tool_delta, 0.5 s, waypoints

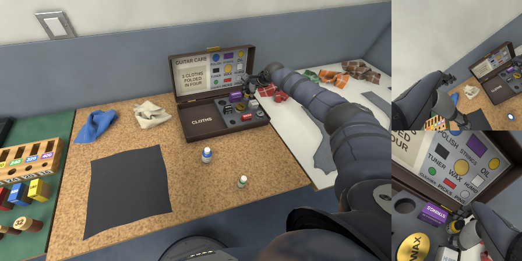R 260 568 671, 0 100 0, -17 0 99, 39, tips 15 20 125, 24 73 125, 6 74 126, -10 40 65, -21 39 60. L -47 68 382, 0 100 0, 31 0 -95, 96, tips 15 12 123, 21 -106 124, 4 -106 125, -13 -107 122, -28 -104 102. Base. Head -18 52. Camera 625, 0 79 62, 100 0 0

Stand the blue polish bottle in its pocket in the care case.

R505495440500500500501t500500500i500501500m500501500r500500500l500500500 L500500500 E501500
